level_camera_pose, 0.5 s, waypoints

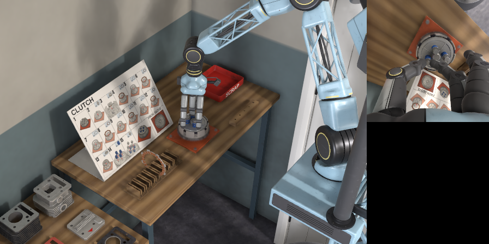R 50 1369 1697, 0 100 0, -11 0 -99, 7, tips 0 -16 176, 30 94 176, 0 14 177, -30 94 176. Base. Camera 1486, 1 65 76, 100 -1 0
R513842674500600500489500401007t500500500i500500500m500500500r500500500 B500500500

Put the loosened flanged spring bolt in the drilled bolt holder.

R513842674500600500567500426000t500509496m500487494
